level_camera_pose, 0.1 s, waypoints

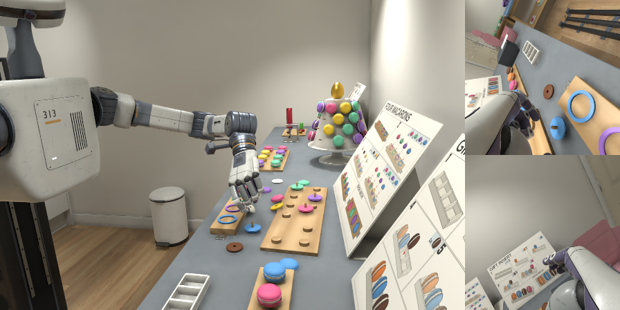R -305 30 313, 78 31 55, 59 -7 -80, 96, tips 15 -12 123, 21 106 124, 4 106 125, -13 107 122, -28 104 102. L 28 326 762, 34 93 -13, 35 0 94, 31, tips 16 -15 107, 16 -79 108, 6 -44 74, -10 -41 66, -21 -39 60. Base. Camera 377, -2 24 97, 100 7 0
R424508328578531555559493420096t500500500i500500500m500500500r500500500l500500500 L507582441534593487535500594031t500500500i500500500m500500500r500500500l500500500 B500500500

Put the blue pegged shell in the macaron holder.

L507581438533593485542500591031t501500500l500501500 B500501500
